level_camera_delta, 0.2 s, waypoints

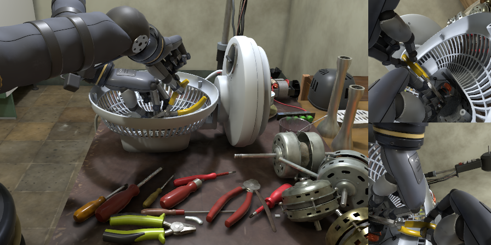R -5 263 689, 53 81 25, -10 -23 97, 1, tips 16 35 125, 16 57 126, 6 45 63, -10 43 56, -22 42 51. L -55 346 697, 39 92 6, -92 39 -1, 0, tips 14 -40 122, 23 -48 125, 6 -57 125, -10 -41 60, -22 -40 54. Camera 396, 1 45 89, 100 -2 0

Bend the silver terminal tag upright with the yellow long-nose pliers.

R503499499501503499499t503517494i502485494m500500500r500499500l501500501 L499514502500500502500t502498500i500502499m500506499r500500500l500500500
